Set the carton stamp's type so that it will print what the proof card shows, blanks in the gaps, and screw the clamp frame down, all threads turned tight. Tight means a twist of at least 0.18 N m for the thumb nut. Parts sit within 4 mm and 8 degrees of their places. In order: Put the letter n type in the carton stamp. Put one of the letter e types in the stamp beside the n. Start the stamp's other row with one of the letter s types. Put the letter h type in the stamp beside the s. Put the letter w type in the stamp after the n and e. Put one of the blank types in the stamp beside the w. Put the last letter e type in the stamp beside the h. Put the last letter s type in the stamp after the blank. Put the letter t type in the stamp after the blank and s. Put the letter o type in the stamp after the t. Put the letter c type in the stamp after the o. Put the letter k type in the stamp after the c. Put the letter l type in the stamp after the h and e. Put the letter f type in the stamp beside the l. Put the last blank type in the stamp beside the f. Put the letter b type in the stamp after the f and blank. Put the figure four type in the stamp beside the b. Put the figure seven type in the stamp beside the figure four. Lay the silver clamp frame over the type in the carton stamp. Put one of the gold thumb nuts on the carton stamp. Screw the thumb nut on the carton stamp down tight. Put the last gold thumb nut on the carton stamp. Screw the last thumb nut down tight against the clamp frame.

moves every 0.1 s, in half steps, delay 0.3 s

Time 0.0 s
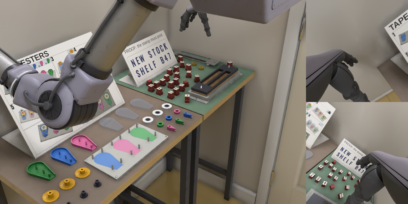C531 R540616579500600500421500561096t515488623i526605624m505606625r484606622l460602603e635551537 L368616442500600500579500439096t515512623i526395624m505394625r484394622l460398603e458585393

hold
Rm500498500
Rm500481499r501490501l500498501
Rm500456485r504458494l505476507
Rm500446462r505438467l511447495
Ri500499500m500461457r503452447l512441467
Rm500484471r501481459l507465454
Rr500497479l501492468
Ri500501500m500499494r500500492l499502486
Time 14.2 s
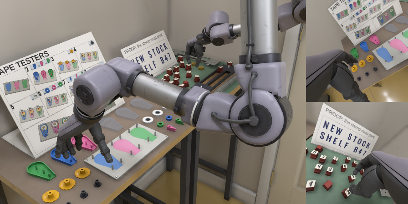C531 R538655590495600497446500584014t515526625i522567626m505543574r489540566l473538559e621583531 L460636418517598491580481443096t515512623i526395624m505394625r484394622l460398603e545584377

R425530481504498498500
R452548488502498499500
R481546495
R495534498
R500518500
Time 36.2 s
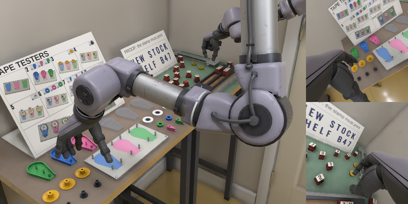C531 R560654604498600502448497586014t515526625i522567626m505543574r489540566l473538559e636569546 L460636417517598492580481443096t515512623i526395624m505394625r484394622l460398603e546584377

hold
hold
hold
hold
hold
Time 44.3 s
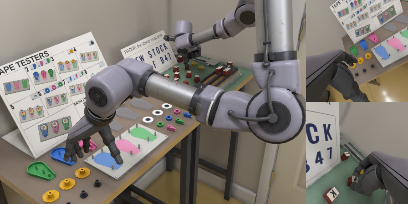C531 R537670622500600503543497590004t515532624i522559625m505543573r489540565l473538559e582588548 L466636416518598492582481447096t515512623i526395624m505394625r484394622l460398603e553584379

R541450457494458500500t503510497i499489496m500500497r500500497l500500498
R558480437491438499500
R567496427490428498500m500500497r500501497l500501498
R569498422490422496500
R567500422490424496500t503511497m500500497l500501498
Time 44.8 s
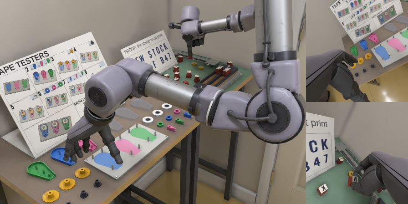C531 R542654617500600501527499596003t514534624i521559625m505543568r489540560l473538555e602586547 L466636416518598493582481447096t515512623i526395624m505394625r484394622l460398603e553584379

R561502427490430498500m500501498r500501499l500501498
R547510442492444497500
R533522460495462498500
R516530481497480499500m500501499r500501499l500501499
R506530493
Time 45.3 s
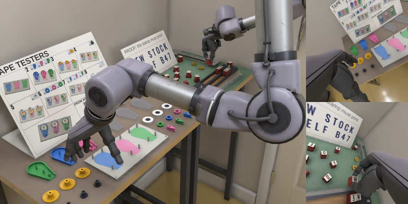C531 R560654596506600494460508591003t514533624i521559625m505544564r488541557l472539552e635572544 L466636416518598492582481447096t515512623i526395624m505394625r484394622l460398603e553584379

R500518500
R500506500
hold
hold
hold
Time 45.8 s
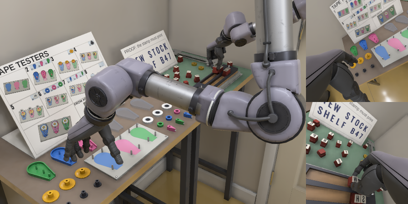C531 R564660590509599494445510583004t514533624i521559625m505545562r488543556l472540550e638571541 L466636416518598492583481447096t515512623i526395624m505394625r484394622l460398603e553584379

R503500503497502499500
R507502506
R502504506
R501508502
R502508499505502507500
R506508498510502513500
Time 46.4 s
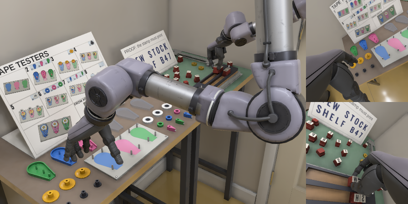C531 R565660591509599492445511583004t514533624i521559625m505545562r488543556l472540550e638570542 L466636416518598492583481447096t515512623i526395624m505394625r484394622l460398603e553584379

R507510497512500512500
R506510498509500511500
R504508498506500508500
R504508498
hold
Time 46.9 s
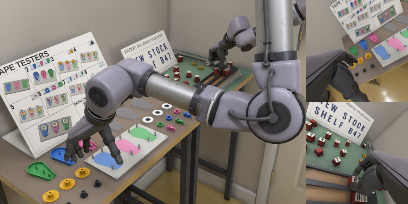C531 R566662591503600498445503584004t514533624i521558625m505545562r488543556l472540550e639570539 L466636416518598492582481447096t515512623i526395624m505394625r484394622l460398603e553584379

hold
hold
R501500502t502506499i500495499
R502498504t499500500i500499500
Rt500499500i500501500
hold
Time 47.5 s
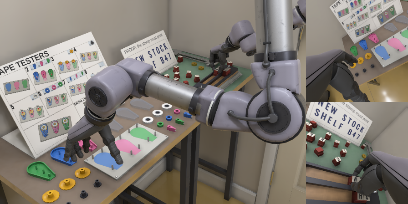C531 R566664591499600501445499584004t514533624i521558625m505545562r488543556l472540550e639571537 L466636416518598492582481447096t515512623i526395624m505394625r484394622l460398603e553584379

Ri500501500
R500496500t500499500i500501500
R500484500t500495500i501505500m500500501r500500501
R498472501500498500500t500495500i500506500m500499505r500498505l500499504
R488464496500490500500t500497500m500499506r500497506l500499505
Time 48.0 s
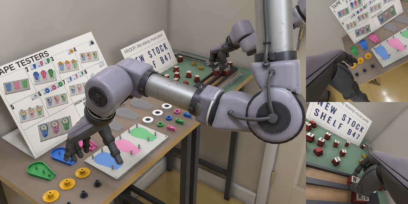C531 R566664591499600501445499584007t514531624i522561626m505545562r488543556l472540550e639570538 L466636416518598492583481447096t515512623i526395624m505394625r484394622l460398603e553584379

R473464492500478500500m500500506r500498506l500499504
R450478484501458502500t501500500m500500506r500500505l500499504
R430492477501440502500m500499505r500500504l500499504
R418498473500432500500l500499503
R416500474500430500500l500499502
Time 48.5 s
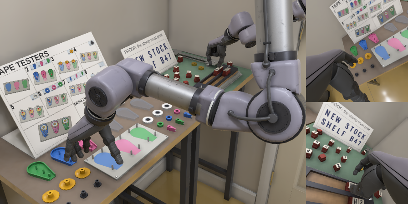C531 R562656590499600501435499576015t514526624i522567626m505544569r489540563l473539555e642567541 L466636416518598492582481447096t515512623i526395624m505394625r484394622l460398603e553584379

R418500473500430500500m500500501
R422514474498434501500
R433538478498442501500
R455546484498460501500
R479544491498480501500
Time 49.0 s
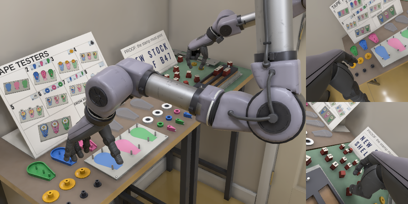C531 R540656583498600500403498523014t515526624i522567626m505543574r489540566l473538559e633573545 L466636416518598492582481447096t515512623i526395624m505394625r484394622l460398603e553584379

R497530497
R500512500
R500502500500500500500
hold
hold
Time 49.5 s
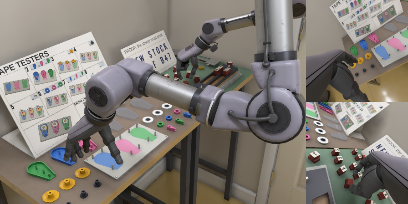C531 R532666580497600499400497498014t515526624i522567626m505543574r489540566l473537559e619581546 L466636416518598492583481447096t515512623i526395624m505394625r484394622l460398603e553584379

R502512499t500504500i500496500
R501532497t500505500i500495500
R498530496t500505500i500495500
R497514499t500504500i500495500
Rt500504500i500495500
Rt500501500i500499500
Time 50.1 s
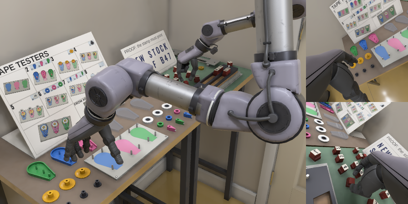C531 R532669580497600499400497498009t515529624i522564626m505543574r489540566l473537559e617582545 L466636416518598492582481447096t515512623i526395624m505394625r484394622l460398603e553584379

Rt500504499i499495498m500500499l500500499
Rt500509497i499491496m500500497r500500497l500500498
R500484500t501511496i499489495l500500497
R500460500i499490496m500500497r500500497
R512440504501510497500t502511497i499490497m500500497r500500497l500500498
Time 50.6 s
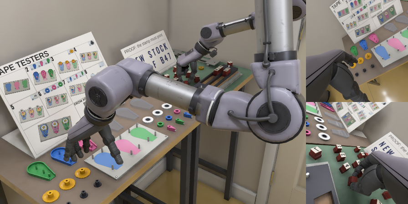C531 R532671579497600499400497498005t515532625i522560626m505543574r489540566l473537559e616583545 L466636416518598492583481447096t515512623i526395624m505394625r484394622l460398603e553584379

R527424508502526495500m500500497l500500498
R550438512501548493500t503511497m500500497r500500497l500500498
R572470518501570491500
R584492519500582489500t503510497i499489496m500500497r500501497l500501498
R589500522498586490500
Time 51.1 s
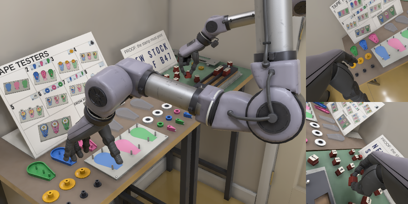C531 R535658580499600500400499507003t514533624i522559625m505544569r489540561l473538555e625578546 L466636416518598492582481447096t515512623i526395624m505394625r484394622l460398603e553584379

R581506523498578490500m500500497r500501498l500501498
R566516518499562492500
R539526510500540494500
R519532503m500501499r500502499l500501499
R503526501500504500500
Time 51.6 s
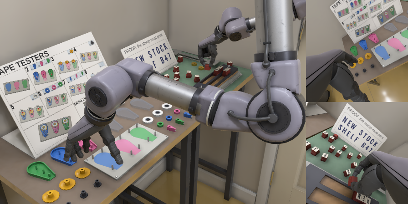C531 R557655586507600495430509571003t515533624i522559625m505544565r488541557l473539553e638571540 L466636416518598493582481447096t515512623i526395624m505394625r484394622l460398603e553584379

hold
R500502500
hold
hold
R503502501
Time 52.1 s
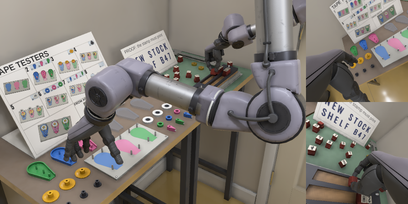C531 R562661587508599493445511583004t515533624i522559625m505545563r488543556l472540551e636573537 L466636416518598492582481447096t515512623i526395624m505394625r484394622l460398603e553584379

R504504505499500498500
R505506507
R500506506
R501506502503500501500
R504508498508500508500
R506510498510500513500
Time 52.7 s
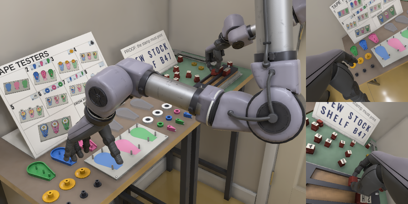C531 R563662588509599493445511583004t515533624i522559625m505545563r488543556l472540551e636573537 L466636416518598492583481447096t515512623i526395624m505394625r484394622l460398603e553584379

R506510500510500513500
R506508500508500510500
R506506498505500507500
R504506498
hold
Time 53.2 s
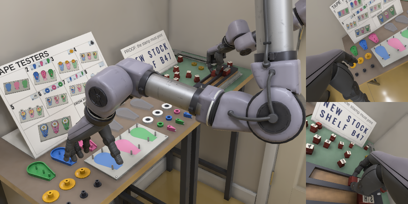C531 R563664588501600500444501583004t515533624i521558625m505545563r488543556l472540551e637573535 L466636415518598492582481447096t515512623i526395624m505394625r484394622l460398603e553584379

hold
R501500502
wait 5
Rt501506499i499495499
R503498503t499500500i500499500
Rt500499500i500501500
hold
Rt500500499i500501500
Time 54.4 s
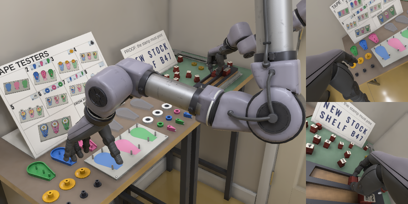C531 R563664587499600501444498583004t515533624i521559625m505545563r488543556l472540551e638573534 L466636416518598492583481447096t515512623i526395624m505394625r484394622l460398603e553584379

R500496500t500499500
R500484500t500495500i500505500m500500501
R498470501i501507499m500499505r500498505l500499504
R492462501t500497500i500505500m500500506r500499505
R479462502m500500506r500499505l500499505
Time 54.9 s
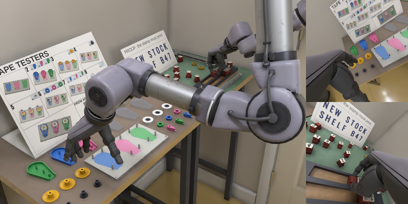C531 R564664588499600501444498583007t515530624i522561626m505545563r488543556l472540551e638572534 L466636416518598492582481447096t515512623i526395624m505394625r484394622l460398603e553584379

R450476505500502500500m500500506r500499505l500499504
R420492509500504500500r500499505l500499504
R399498507500504500500m500500503r500499504
R394498509500506500500
R392500510501506502500
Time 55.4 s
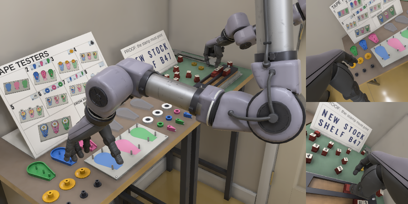C531 R558656589499600501445498583014t515526624i522567626m505544571r489541562l473538557e639572536 L466636416518598492582481447096t515512623i526395624m505394625r484394622l460398603e553584379

R392500510501506502500
R396504510
R402510510502504499500
R431528507502504499500
R458546502
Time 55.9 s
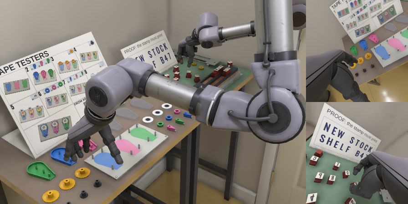C531 R530656591498600501449498586014t515526624i522567626m505544574r489540566l473538559e613587532 L466636416518598492583481447096t515512623i526395624m505394625r484394622l460398603e553584379

R483546501
R494532500
R501516502
hold
hold
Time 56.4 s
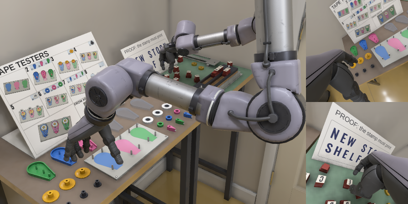C531 R513664593499600502451498587014t515526624i522567626m505544574r489540566l473538559e592592530 L466636416518598492583481447096t515512623i526395624m505394625r484394622l460398603e553584379

hold
R500514500500506500500t500501500i500498500
R500528500500510500500t500504500i499495500
R499522498t500504500i499495500
Rt500504500i499494500
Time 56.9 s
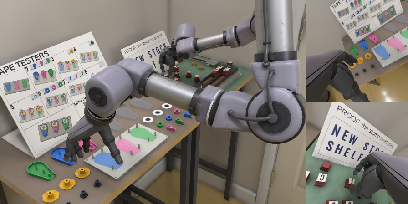C531 R513666593498600502452497587014t515526624i522567626m505544574r489540566l473538559e591592530 L466636416518598492582481447096t515512623i526395624m505394625r484394622l460398603e553584379

Rt500504500i499494500
Ri499494500
Rt501501500i500497499
R500496500t501505498i499493497m500500499r500500499l500500499
R500476500t501510497i499490496m500500497r500500497l500500497
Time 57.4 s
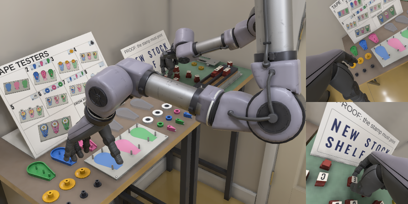C531 R513670593498600502455497589006t515531624i522560626m505544574r489540566l473538559e589592530 L466636416518598492582481447096t515512623i526395624m505394625r484394622l460398603e553584379

R503452501t501512497i499490496
R516432498501500502500i499489496m500500497r500500497l500500498
R536426494501498502500t502511497m500500497r500500497l500500498
R568450491503496503500m500500497r500500497l500500498
R594482487504494505500m500500497r500500497l500500498
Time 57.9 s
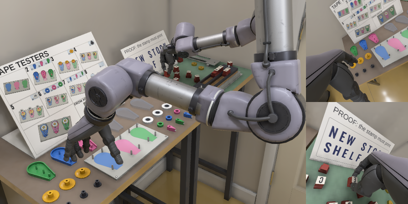C531 R513662593498600502455497589004t514532624i521558625m505544571r489540563l473538557e591592530 L466636416518598492583481447096t515512623i526395624m505394625r484394622l460398603e553584379

R614498483504492505500
R619500483504492505500m500500497r500501497l500501498
R621502483505494507500
R618502482505494507500t503511497m500500497r500501498l500501498
R616502482505494507500
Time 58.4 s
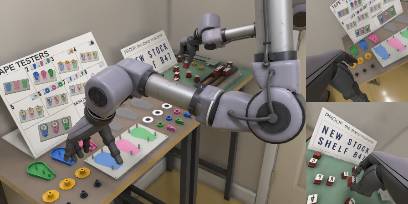C531 R537653590494600506451492587004t514532624i521558626m505544567r489540559l473538554e618585529 L466636416518598492582481447096t515512623i526395624m505394625r484394622l460398603e553584379

R609502485505494507500m500501498r500501499l500501499
R583512487502494506500
R559522491502496504500
R528528495
R510530498
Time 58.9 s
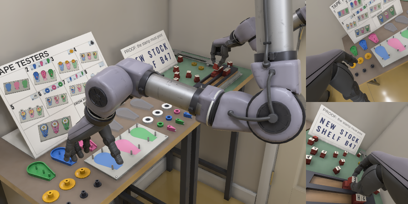C531 R567654585488599510446485583004t514532624i521558626m505545563r488542556l472539551e646565535 L466636416518598493582481447096t515512623i526395624m505394625r484394622l460398603e553584379

R500520500
hold
hold
hold
hold
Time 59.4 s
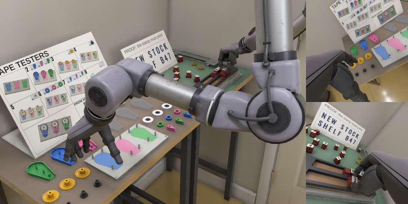C531 R573660584487598511446484582004t514532624i521558626m505545563r488542556l472540551e648562537 L466636416518598492582481447096t515512623i526395624m505394625r484394622l460398603e553584379

R500502504
R502502510
R503504507501500502500
R503506501
R500508500496500495500
R495508504491500489500
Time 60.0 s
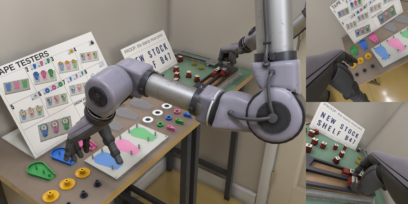C531 R573660585486598511446483582004t514532624i521558626m505545563r488542556l472540551e648562538 L466636416518598492583481447096t515512623i526395624m505394625r484394622l460398603e553584379

R494508507490500487500
R496510506490500487500
R497508503494500492500
R499508503498500494500
R501506502
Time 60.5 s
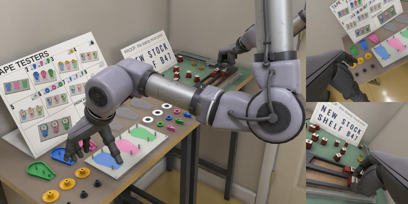C531 R573662586493600505445493583005t515532624i521557625m505545563r488542556l472540551e646564537 L466636416518598492583481447096t515512623i526395624m505394625r484394622l460398603e553584379

hold
R500502500
hold
Rt502510497i499491496r500501500l500501499
R501500502t501504499i500496499
Rt500499500i500500501r500499500l500499500
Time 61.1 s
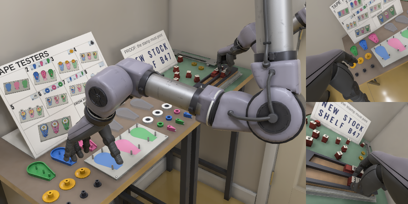C531 R573664586497600502445497583004t515532624i521557625m505545563r488542556l472540551e644566535 L466636416518598492582481447096t515512623i526395624m505394625r484394622l460398603e553584379

R502500504i500501500r500499500l500499501
hold
Rt500500499i500501499
R500498500t500499500i500502500
R500488500t500495500i501507500m500499502r500500502l500500501
R500474500t500495500m500499506r500499505l500499504
R498466501500506500500t500497500r500498506l500498505
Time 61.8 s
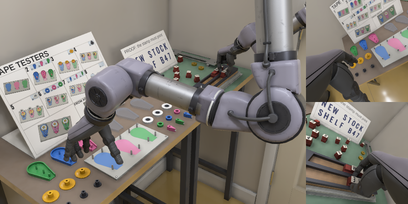C531 R573664586497600502445497583008t515529624i522559625m505545563r488542556l472539551e644566536 L466636416518598492583481447096t515512623i526395624m505394625r484394622l460398603e553584379

R494466500500516500500t501500500i500502500m500500506r500499506l500499505
R483476501500540500500t500502500m500500506r500499505l500499504
R472488501500564500500
R463496500500580500500m500500503
R461500501500590500500
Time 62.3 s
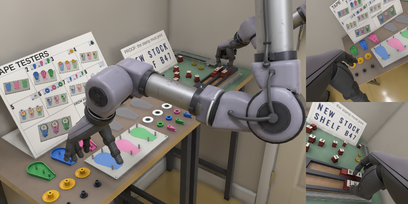C531 R572657587497600502449496586015t515525624i522566625m505544569r489540562l473538557e647563537 L466636416518598492582481447096t515512623i526395624m505394625r484394622l460398603e553584379

R461502501499594498500
R460502502499594498500
R458500502496594500500
R458500504490592502500
R459500506485592506500
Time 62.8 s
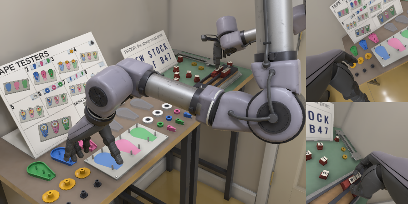C531 R564655587499600503522497598014t515527624i522567625m505544574r489540566l473537559e627581525 L466636416518598492583481447096t515512623i526395624m505394625r484394622l460398603e553584379

R462500507480590510500
R466506506479592517500
R466516506484592519500
R467528505496578500500
R470538501503558475500
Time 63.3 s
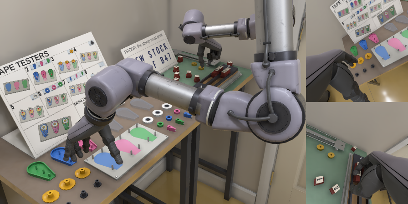C531 R553656588493600495588509546014t515527624i522567625m505544574r489540566l473537559e601590534 L466636416518598492583481447096t515512623i526395624m505394625r484394622l460398603e553584379

R475538497507534469500
R487532499506514474500
R497520499502504484500
hold
R500500500502500499500
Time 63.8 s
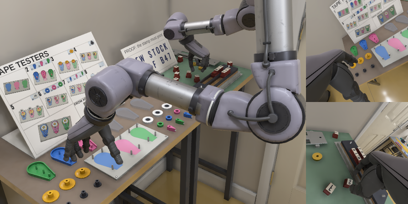C531 R545663589496600499599504485014t515527624i522567625m505544574r489540566l473537559e580589543 L466636416517598492583481447096t515512623i526395624m505394625r484394622l460398603e553584379

hold
Rt500499500
R501512502t501503500i500496500
R504526500t500504500
R504524498i499495500
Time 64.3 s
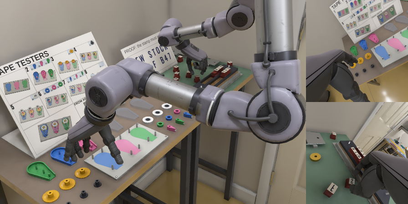C531 R545666589503600500598497483014t515527624i522567625m505544574r489540566l473537559e574589543 L466636416518598492583481447096t515512623i526395624m505394625r484394622l460398603e553584379

Rt500503500i500495500
Rt500503500i499495500
Rt500503500i499495500
Rt501502500i500497499
Rt501506498i499494497m500500498r500501499l500501499
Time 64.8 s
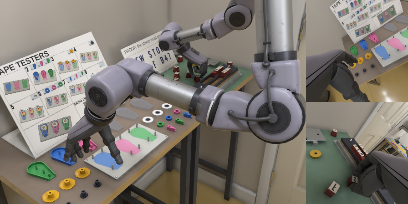C531 R545670589503600500598497483007t515530624i522561626m505544574r489540566l473537559e572589543 L466636416518598492583481447096t515512623i526395624m505394625r484394622l460398603e553584379

R502488504498502512500t501511497i499490496m500500497r500500497l500500497
R505470502497502525500m500500497r500500497
R512452502495488530500t502511497i499490497m500500497r500500497l500500498
R514440498491472532500m500500497r500500497l500500498
R514444497494448518500m500500497r500500497l500500498
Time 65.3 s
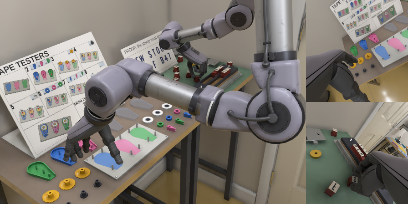C531 R545669589499600500598501482005t514532624i521558625m505544572r489540564l473538558e575589543 L466636415518598492583481447096t515512623i526395624m505394625r484394622l460398603e553584379

R515460494500424500500i499489496m500500497r500500497l500500498
R513476490506412489500
R515486489513410484500m500500497r500501498l500501498
R516494491514412488500
R516498491512410493500m500500497r500501498l500501498
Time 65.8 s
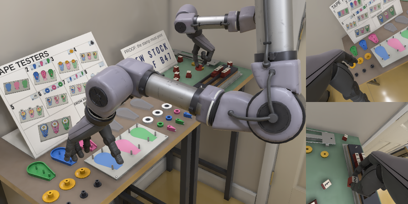C531 R548656588483598491597518519004t514532624i521558625m505544567r489540559l473537554e597589541 L466636416518598492582481447096t515512623i526395624m505394625r484394622l460398603e553584379

R518500492507408497500
R518500492503408501500
R517500495498408501500m500501499r500502499l500501499
R517500495496408500500
R517500493496410500500
